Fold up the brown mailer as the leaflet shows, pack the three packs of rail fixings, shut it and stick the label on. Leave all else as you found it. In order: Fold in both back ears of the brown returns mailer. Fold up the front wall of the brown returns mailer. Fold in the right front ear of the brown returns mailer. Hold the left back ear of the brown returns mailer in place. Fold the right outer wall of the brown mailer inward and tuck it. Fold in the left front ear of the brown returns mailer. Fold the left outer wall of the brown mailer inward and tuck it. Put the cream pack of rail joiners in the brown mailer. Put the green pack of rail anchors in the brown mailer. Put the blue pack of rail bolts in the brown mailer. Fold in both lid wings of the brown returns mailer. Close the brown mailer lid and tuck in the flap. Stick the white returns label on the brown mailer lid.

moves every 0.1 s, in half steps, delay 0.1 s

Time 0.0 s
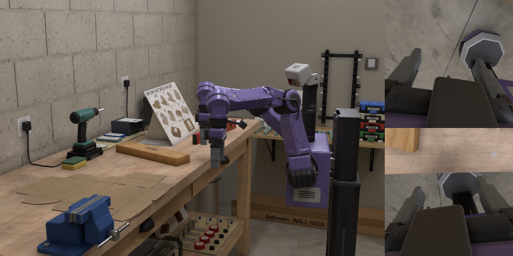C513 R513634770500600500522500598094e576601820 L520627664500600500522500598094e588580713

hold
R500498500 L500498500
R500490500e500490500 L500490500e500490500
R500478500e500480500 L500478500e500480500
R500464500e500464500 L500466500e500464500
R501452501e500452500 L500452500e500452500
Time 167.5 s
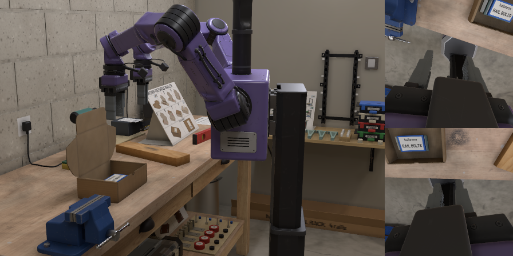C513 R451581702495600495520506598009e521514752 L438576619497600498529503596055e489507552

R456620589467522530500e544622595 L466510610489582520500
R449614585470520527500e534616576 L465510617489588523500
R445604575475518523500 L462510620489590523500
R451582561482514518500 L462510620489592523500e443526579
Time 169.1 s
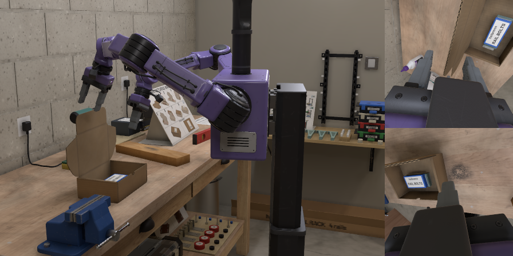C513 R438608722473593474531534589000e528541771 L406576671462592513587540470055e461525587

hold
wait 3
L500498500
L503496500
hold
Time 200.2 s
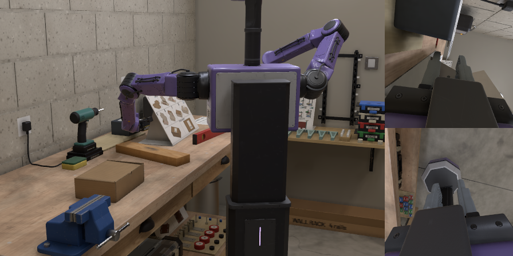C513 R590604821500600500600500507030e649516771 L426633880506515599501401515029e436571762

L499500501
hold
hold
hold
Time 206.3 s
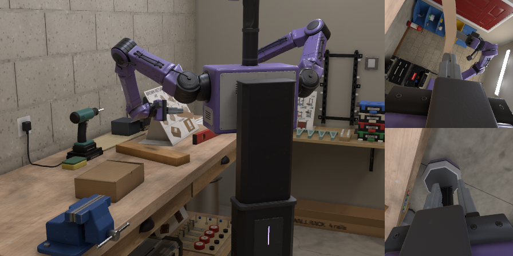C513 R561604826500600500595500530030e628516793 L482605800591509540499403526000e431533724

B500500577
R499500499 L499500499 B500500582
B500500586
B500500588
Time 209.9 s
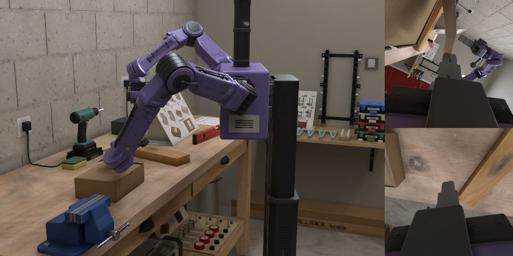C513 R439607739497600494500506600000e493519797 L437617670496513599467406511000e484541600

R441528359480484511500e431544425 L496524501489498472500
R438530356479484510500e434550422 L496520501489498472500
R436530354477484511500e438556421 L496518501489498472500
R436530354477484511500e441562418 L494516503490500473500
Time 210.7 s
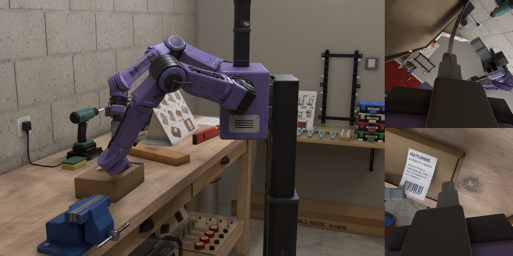C513 R421616698491596474483524595000e475536772 L435623671501524597441422520000e479540607

R456574391489492506500 L494510503490500473500
R467580419
R482576448496498504500 L499504501497500492500
R492556475
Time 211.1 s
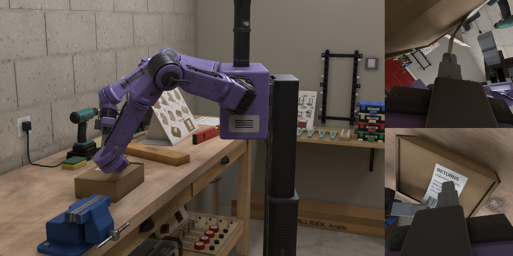C513 R415627682491594468479529593000e472548759 L434624671505528596430432523000e478540609

hold
hold
hold
hold
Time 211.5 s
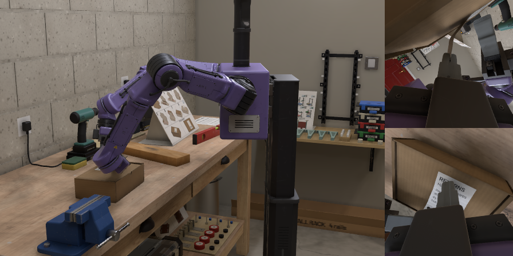C513 R414632680489594468478530593000e471551757 L434624671505528596429433524000e477540609

hold
R499516499
R500528500 L500500500500500500514
R500530500 L500498500
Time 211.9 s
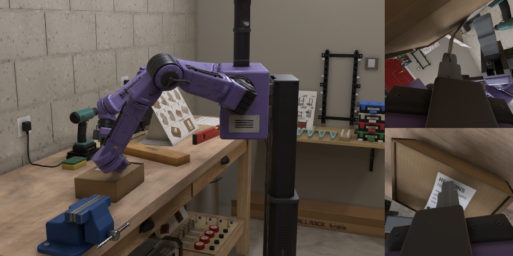C513 R414634680489594468478530593000e471552757 L434624671505528596429433524014e477540609

L501496499
L504492499
L510488496
L518478493
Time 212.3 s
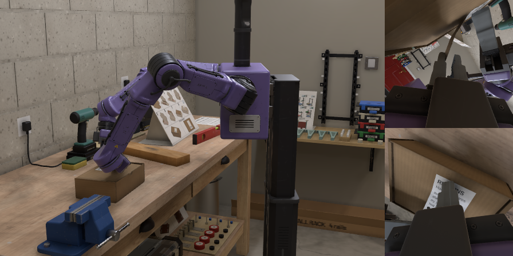C513 R414634680489594467478530593000e471552757 L435623671505528596430433524014e478539609

L525468489
L537452483e537450486
R500512500 L541440470500500500526e549442482
R504500499 L527432431e557448472
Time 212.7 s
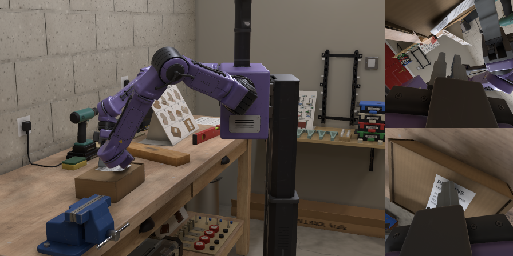C513 R414634680489594467478530593000e471552757 L440617669505528596430433524019e483533607

R513486496 L504432391e557464460
R540484486e506470508 L484440368e549484456
R566490476e507460507 L477448367e537502458
R564508479 L480460387e525510466
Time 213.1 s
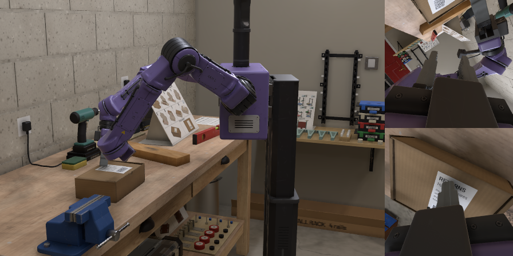C513 R418633678489594468478530593000e472549758 L439608652505528596430433523040e491528601

R544524487 L483470412
R521528496 L487482445
R506518500
R506500500
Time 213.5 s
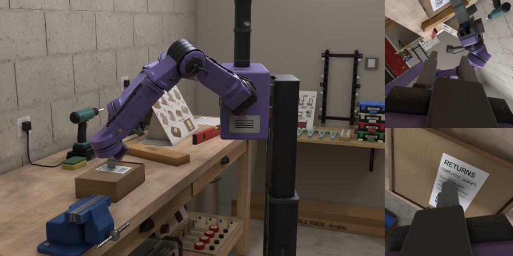C513 R423635676488594467478530593000e472548757 L438604642505528596430433524040e493529598

R514488497
R541486487
R566490479
R562508480 L503498500
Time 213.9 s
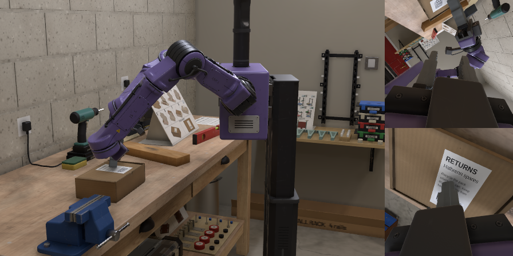C513 R427633675489594468478530593000e473544757 L437604641505528596429433524040e493530598

R544524487
R520528494
R506518500
R506500500
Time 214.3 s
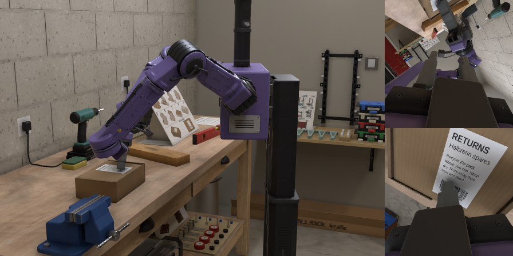C513 R432635673488594467478530593000e474542755 L437604641505528596430433524040e493530598

R508484500
R517462508e506474517
R523440520e511456534
R527416535e518440549
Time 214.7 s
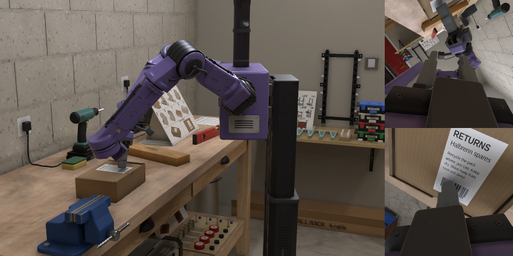C513 R434631674489594468478530593000e475539757 L437604641505528596430433523040e493530598

R533406544500500500540e525430557
R531404545500500500540
R530412541500500500538
R524428533
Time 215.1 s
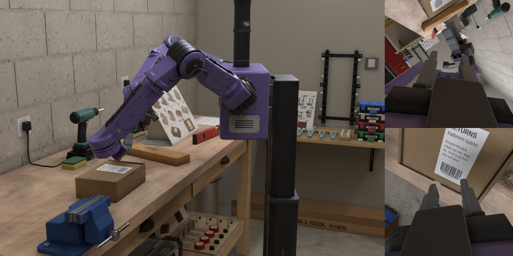C513 R439618681488594467478530593050e479529766 L437604641505528596430433524040e493530598

R520444525
R511464517
hold
hold
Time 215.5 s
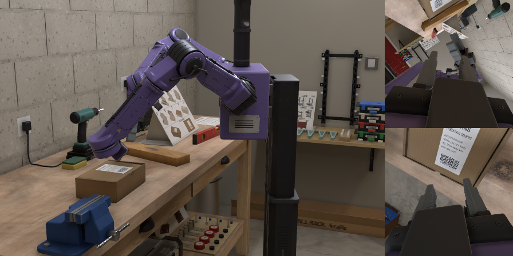C513 R441611684488594467478530593050e482524770 L437604641505528596430433524040e493530598

hold
hold
hold
hold
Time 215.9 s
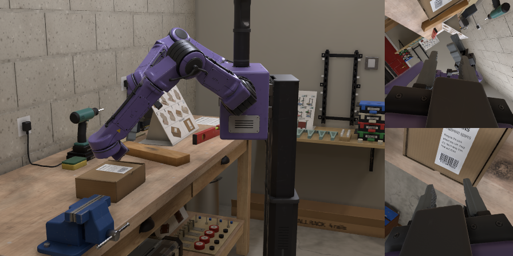C513 R441610684489594468478530593050e482524770 L437604641505528596430433524040e493530598

hold
hold
hold
hold
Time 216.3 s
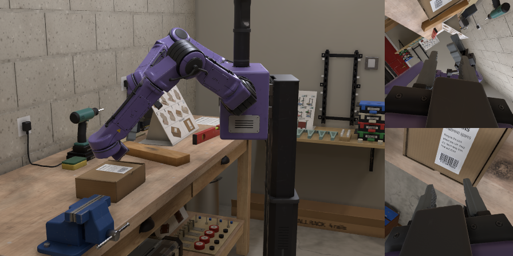C513 R441610684489594468478530593050e482524770 L437604641505528596430433524040e493530598

done
